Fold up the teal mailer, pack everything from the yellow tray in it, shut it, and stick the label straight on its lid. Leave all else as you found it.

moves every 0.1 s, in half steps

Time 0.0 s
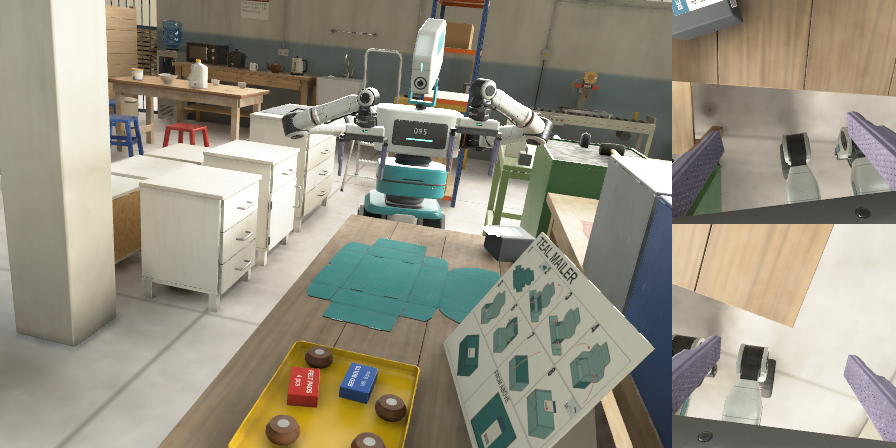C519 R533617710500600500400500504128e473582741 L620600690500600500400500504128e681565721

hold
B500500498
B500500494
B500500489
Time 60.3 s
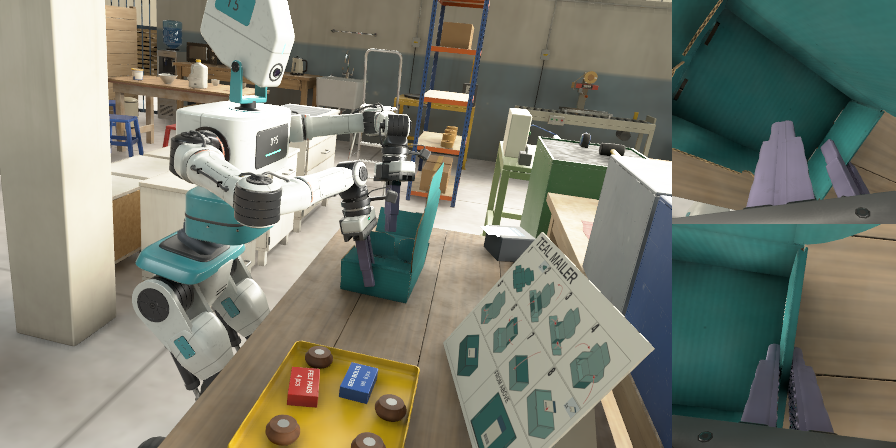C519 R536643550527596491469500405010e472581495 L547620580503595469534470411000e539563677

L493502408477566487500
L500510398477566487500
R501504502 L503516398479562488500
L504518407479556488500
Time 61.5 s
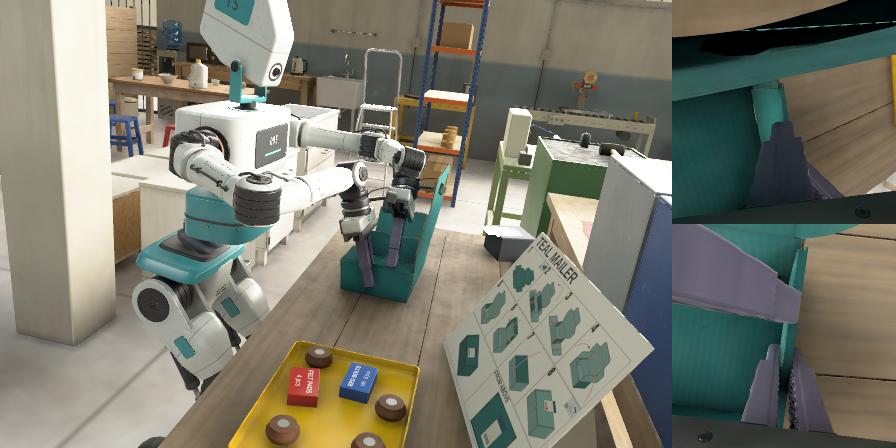C519 R536643550527596491469500405009e473581495 L546630547489586450473449419000e538579654

R501514502 L503550508
R501514502501500502500 L503558508
L503562508
R501510502 L503564508
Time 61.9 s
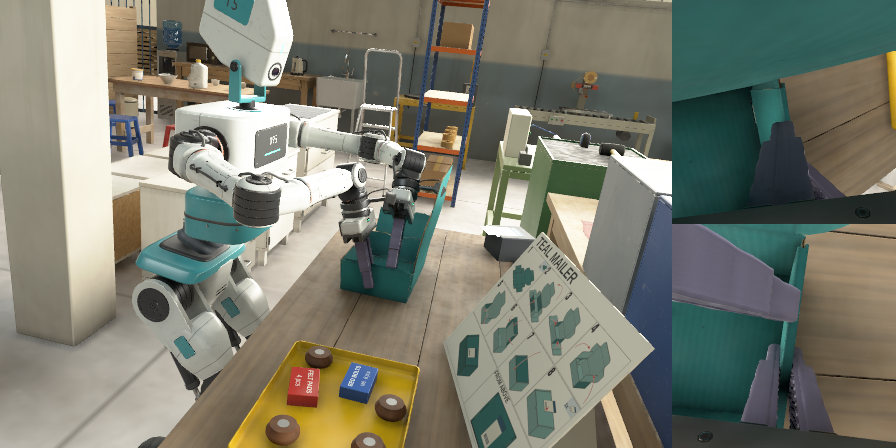C519 R536644550528596491469500405010e473582495 L546631548488584447473446420000e538581656

hold
hold
hold
hold
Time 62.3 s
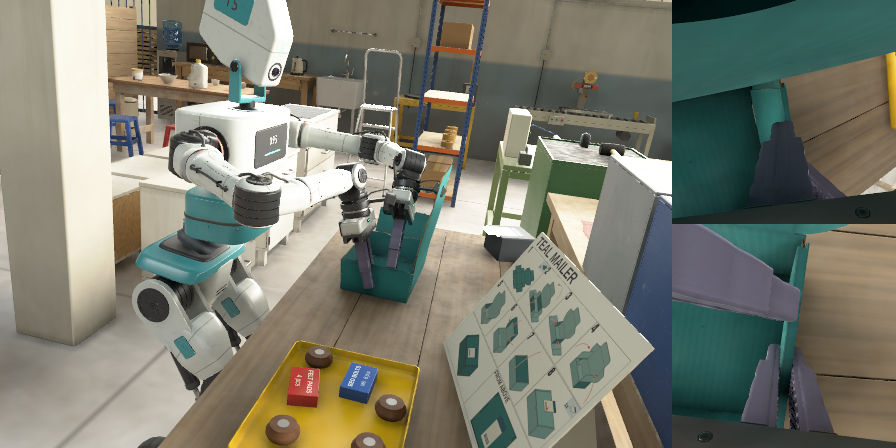C519 R536644550527596491469500405010e473582495 L546631548487584447473446421000e539581656

hold
hold
hold
L502562506
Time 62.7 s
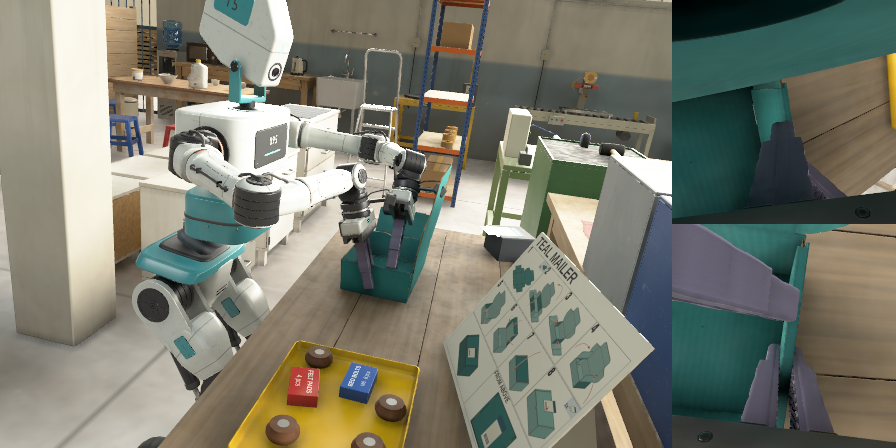C519 R536645550527596491469500405010e473582495 L546631548487584447473446420000e539581656

L502564506
hold
hold
hold
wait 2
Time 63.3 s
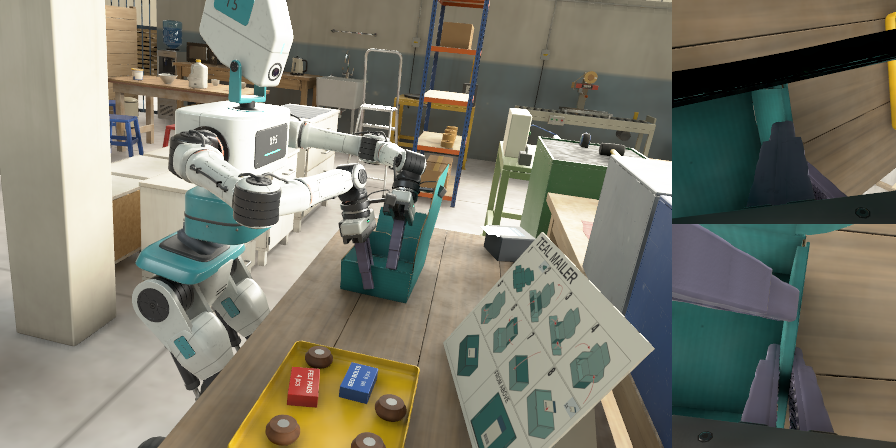C519 R536645550527596491469500405010e473582495 L546632548487584447473446421000e539581656

L503538512
L505512518
L509480530511500498500e504468509
L511448541
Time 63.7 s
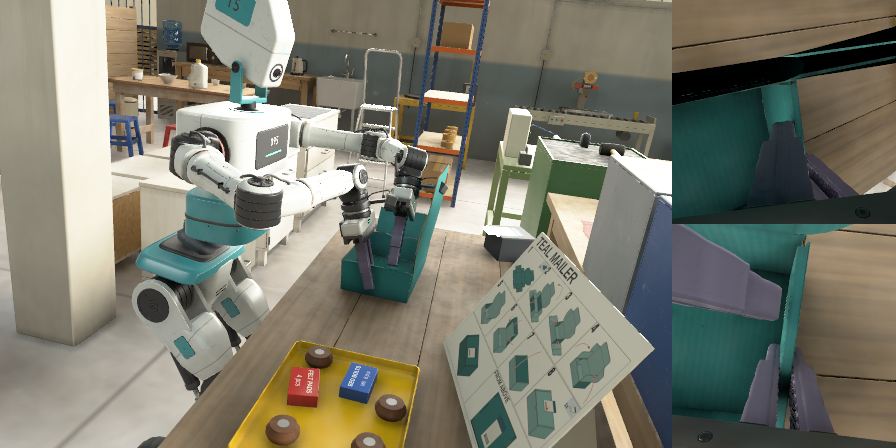C519 R536645550527596491469500405010e473582495 L548628552488586451473449418000e539579657

L513442571
L514460602502500496530
L511468619504496492500
L505468625505494489534
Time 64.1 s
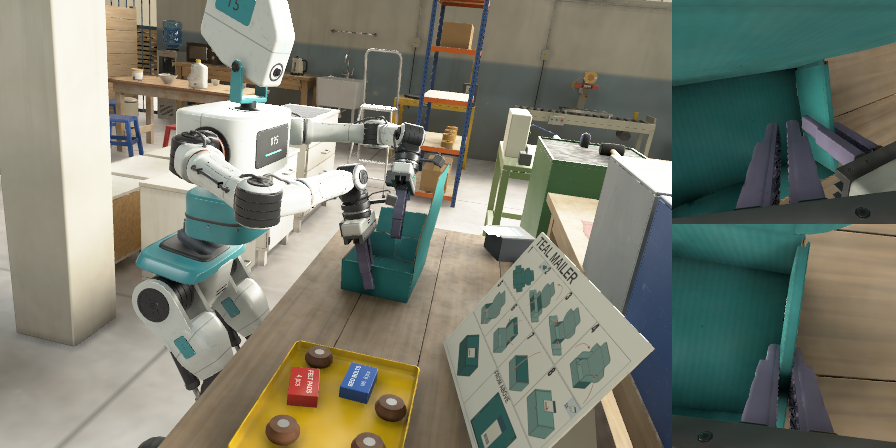C519 R536645550527596492469500405010e473582495 L550619575493587452472452417019e540573676

L507470626505492489500
L515474628505488489500
L524478627503486493500e461492614
L528482626498486497500e453498608
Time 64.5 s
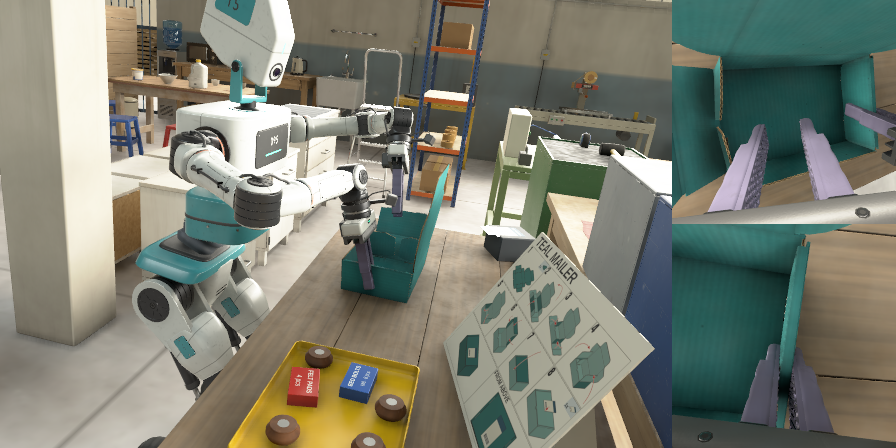C519 R536645550527596492469500405010e473582495 L553614599504588453476455414034e534570702

L532484624494486499500e441504608
L533488623493486500500
L535500619487488502500
L534514613479490505500
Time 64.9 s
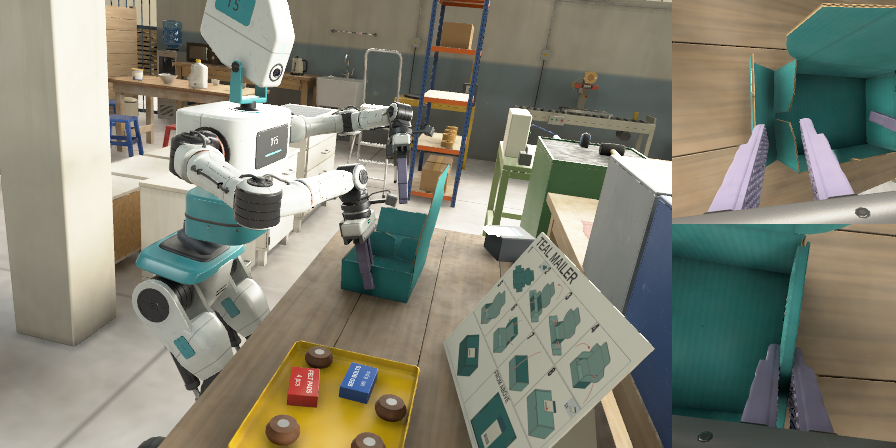C519 R536645550527596492469500405010e473582495 L560611626509584447484449416034e519573725

L534528606474492508500
L531538591471492508500
L519558552475494505500
L507578514481498504500
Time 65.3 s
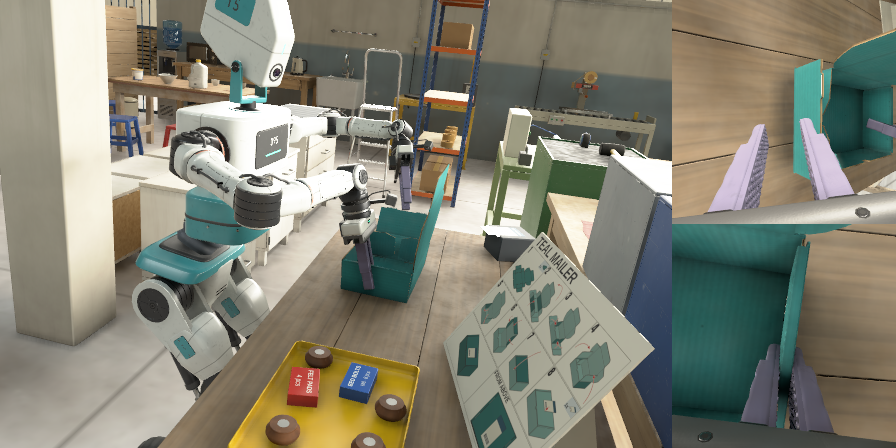C519 R536645550527596492469500405010e473582495 L566622644508571430492430429034e503578738

L498588487485498503500
L494584473489498502504
L487554460493500500500
L484516452497500499514
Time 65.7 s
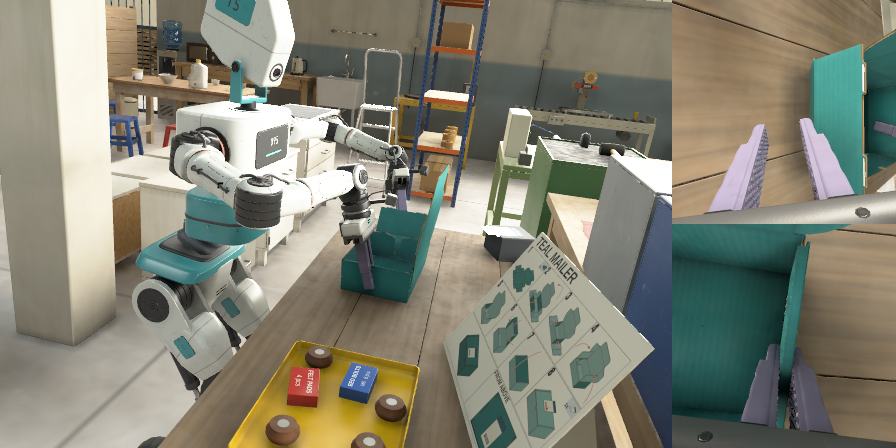C519 R536645550527596492469500405010e473582495 L564636638508565424493425434034e503582738

L484486452e518492490
L486466454502502499522e521490485
L486464451502510499500
L482474445503516501500
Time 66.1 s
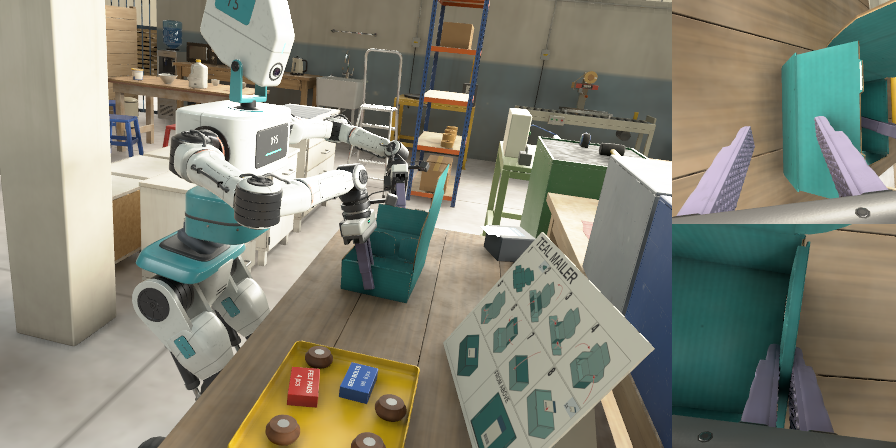C519 R536645550527596492469500405010e473582495 L561630627504566425490426434064e508581735

L481482440503520501500
L480490439503522501500
L481498440502518499500
L482506442503512498500
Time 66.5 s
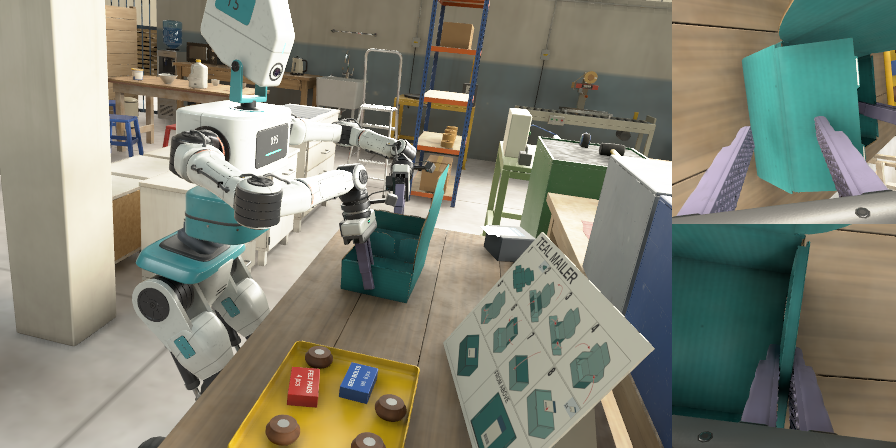C519 R536645550527596492469500405010e473582495 L557628615494568427481427434064e518583726

L482510449506506498500
L486514459511502498494e529486468
L491516472520498491500e527476469
L495518482529496482491
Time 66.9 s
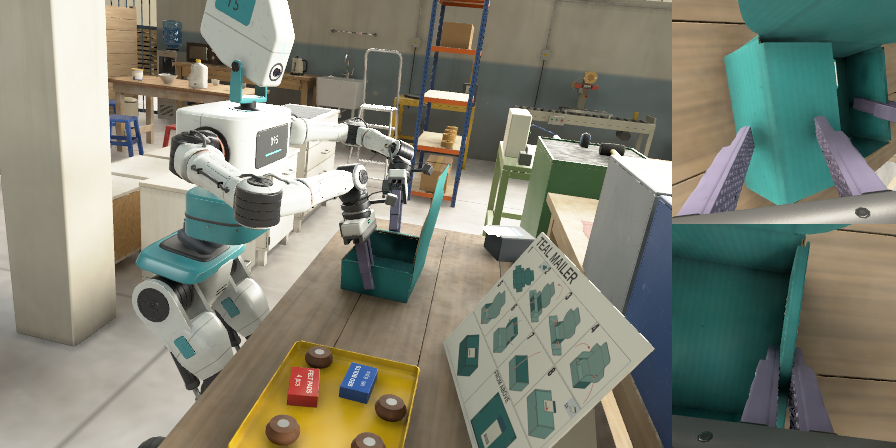C519 R536645550527596491469500405010e473582495 L554631606497576436476437426064e524581719

L496522491534494479500
L498524497539494476484
L499526498541494475500
L499528498540496477490
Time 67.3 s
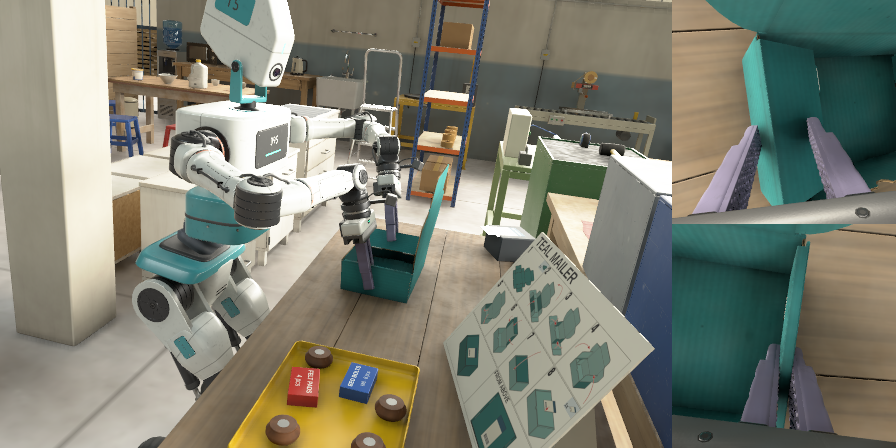C519 R536645550527596491469500405010e473582495 L554635605513589457471462412049e531574708

L499528503538498484490
L499528503534500489489
L502528506528500491500
L502526511523500491479
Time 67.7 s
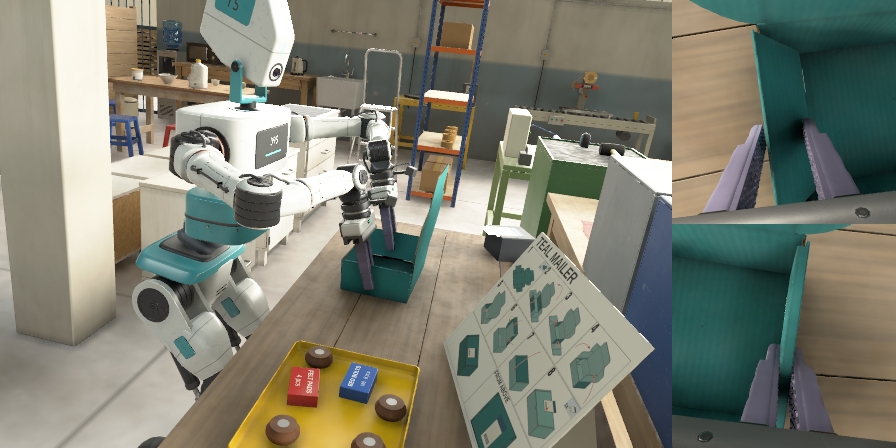C519 R536645550527596491469500405010e473582495 L554640606525595483469491405039e537570694

L505520514517500496500
L506514513511500498471
L505514511506500498500
L503514508504500499500
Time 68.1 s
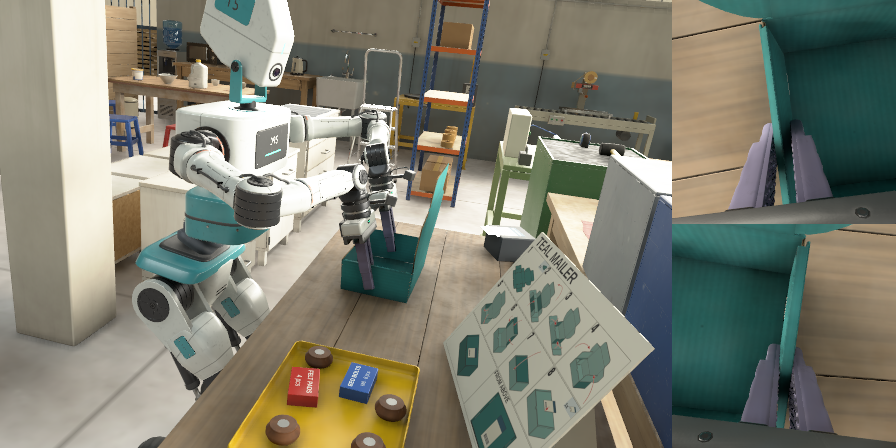C519 R536645550527596492469500405010e473582495 L555642609528596491469499405014e538569690

L502512506
hold
hold
L502510503501500502497
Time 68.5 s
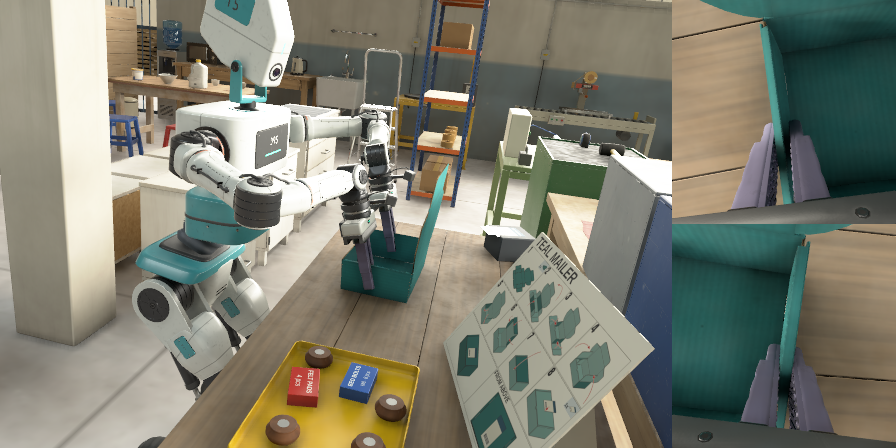C519 R536645550527596492469500405010e473582495 L555642609528596491469500405012e538569690

L502510503501500502497
L502510503503500501497
hold
hold
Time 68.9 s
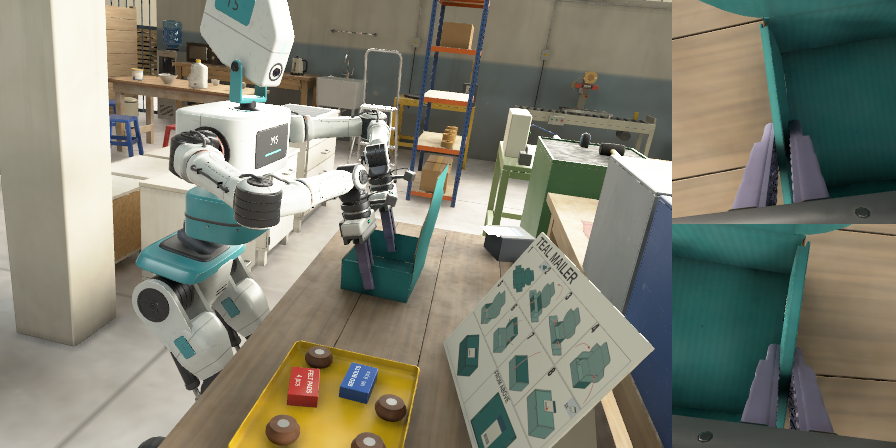C519 R536645550527596492469500405010e473582495 L555642609527596491469500405012e538569689

hold
hold
hold
hold
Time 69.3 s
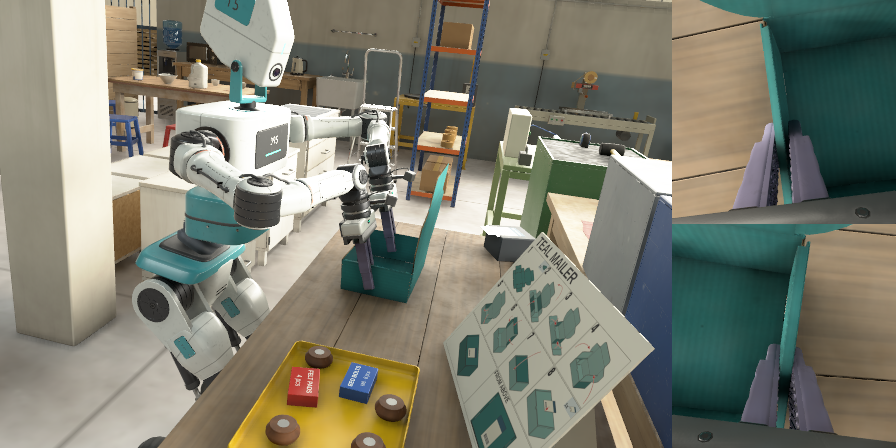C519 R536645550527596492469500405010e473582495 L555642609527596491469500405011e538569689

hold
hold
hold
hold
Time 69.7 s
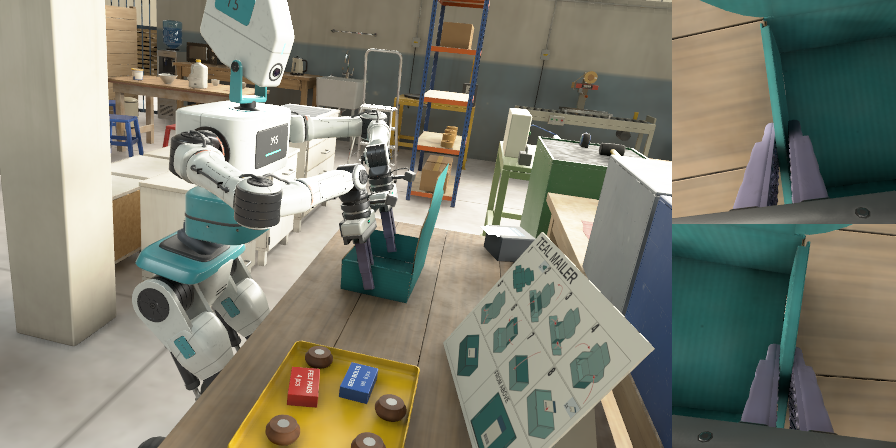C519 R536645550527596492469500405010e473582495 L555643609527596492469500405011e538569689

hold
hold
R502502499500500500515
hold
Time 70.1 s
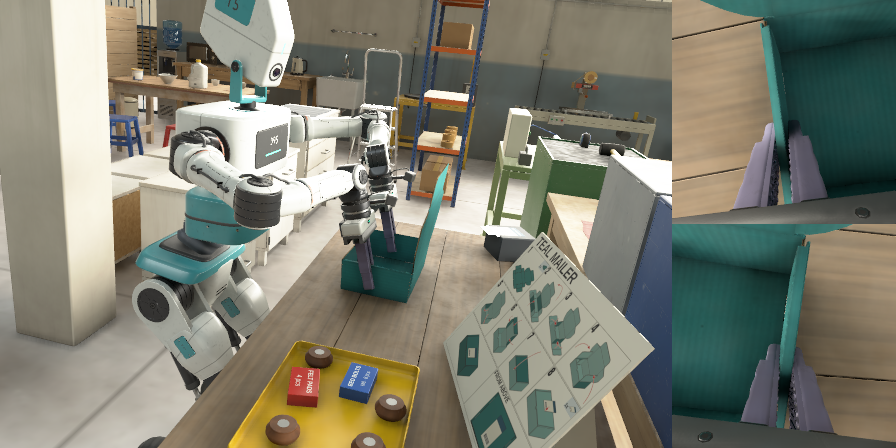C519 R536645550527596492469500405010e473582495 L555643609527596492469500405010e538569689

hold
hold
hold
hold
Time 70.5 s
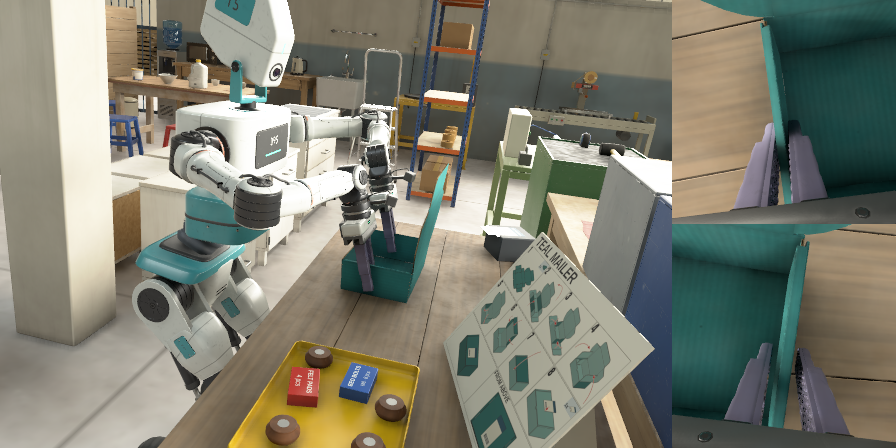C519 R536645550527596492469500405025e473582495 L555643609527596492469501405010e538569689

hold
R497484502
R489462505 L500506500
R482436505
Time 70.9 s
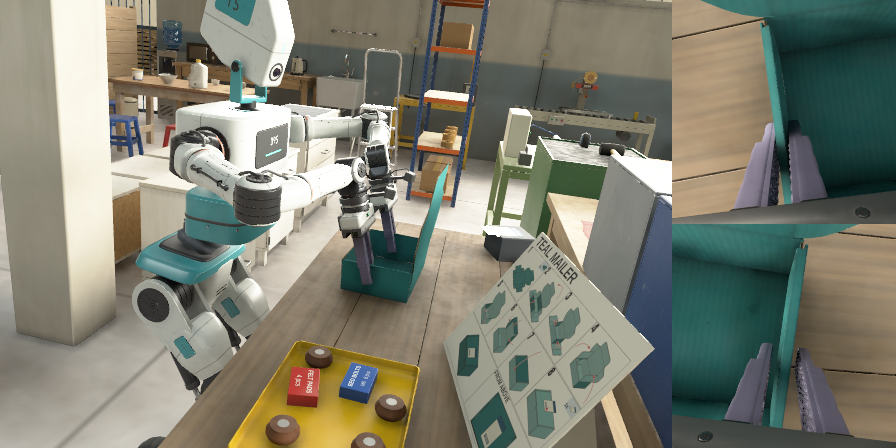C519 R534639550527596492469500405025e472580495 L555643609527596492469501405010e538569689

R477412509500500500475
R490412528508498502500
R514426556521496505500
R542450583533496506500
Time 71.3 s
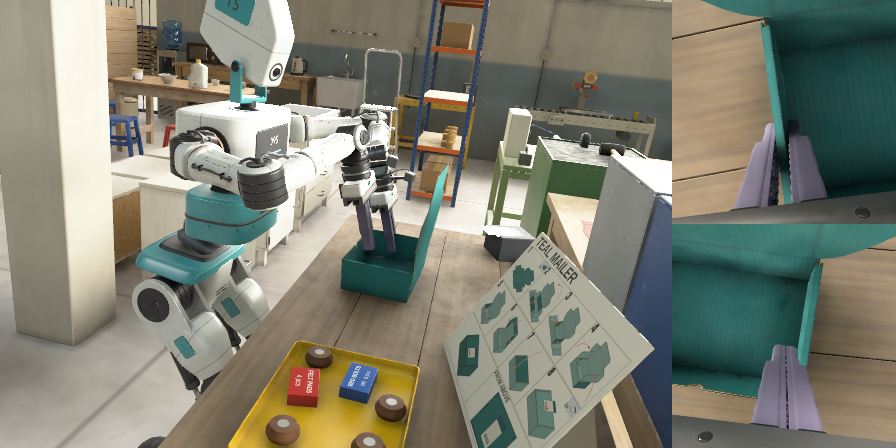C519 R534621559526597503471510405000e474573497 L555643609527596492469501405010e538569689

R563472602542496505500
R571490607542496505500
R571498604539494504500
R570506595533496502500
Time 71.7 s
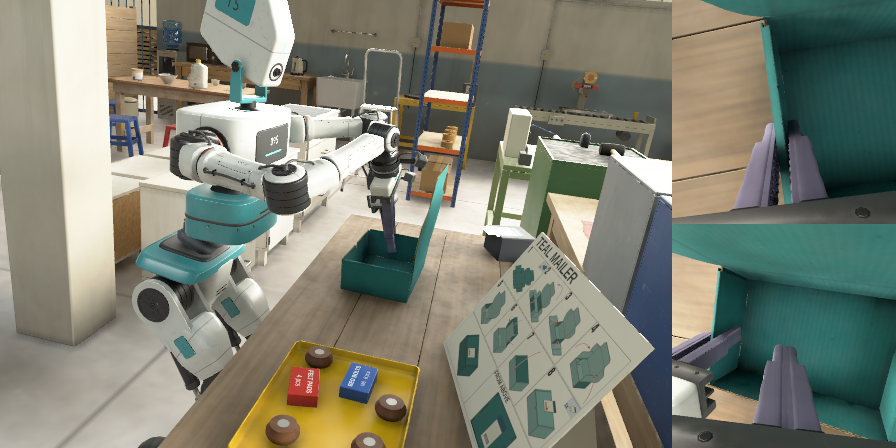C519 R549619582520592532473537411000e485577507 L555643609527596492469501405010e538569689

R567512587524498500500
R561516579520498501500
R556518571517498500500
R543522555512500499500
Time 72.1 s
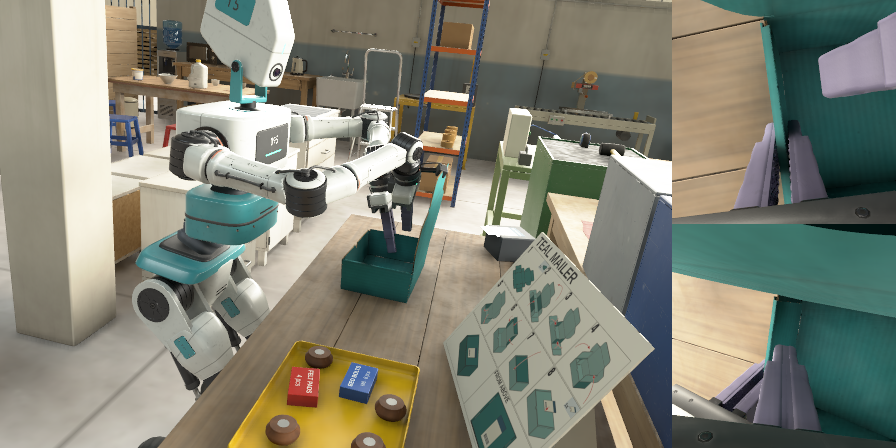C519 R561622597518588544474548416000e494582520 L555643609528596492469501405010e538569689

R526528538
R515530526
R512530521501500497500
R507530514
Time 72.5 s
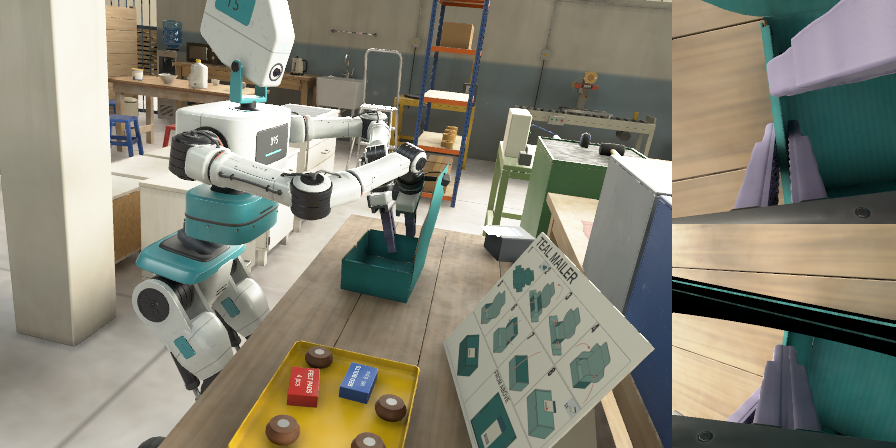C519 R565628604518587546474550417000e496585526 L555643609528596492469501405010e538569689

R501530502 L500506500
R499528496 L500508500
R498536494 L499512498
R498546494 L499514498
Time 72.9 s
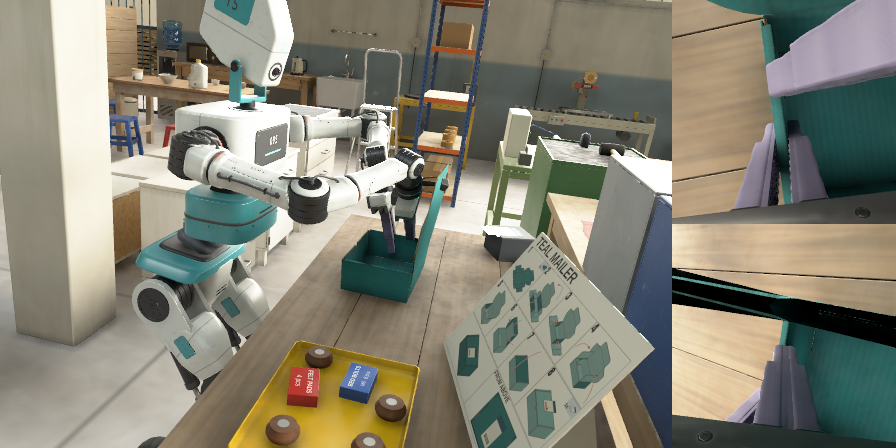C519 R565631605520585548475552419000e496587525 L555644609528596492469501405010e538569689

R498552494 L499514498
R498554494 L500512500
R497558492
hold
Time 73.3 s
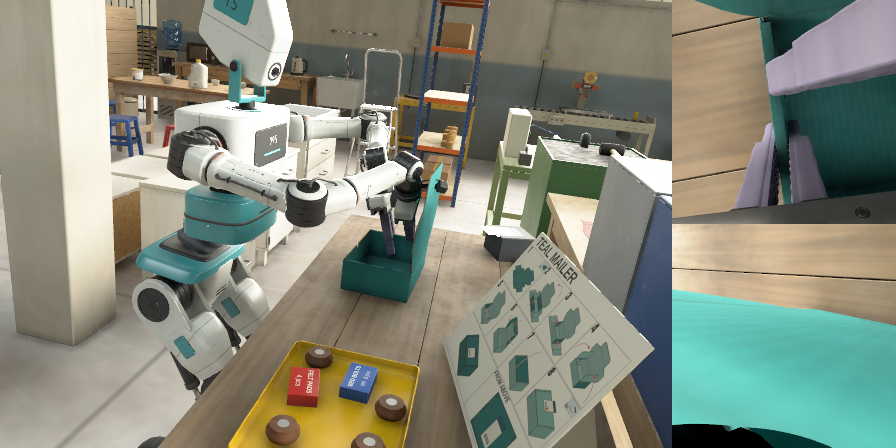C519 R565631605521584550475554420000e495589524 L555645609528596492469501405010e538570689

R497560492
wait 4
L504504499
hold
hold
L504504499500500500500
R496556491 L504504499500500500514
R495536486
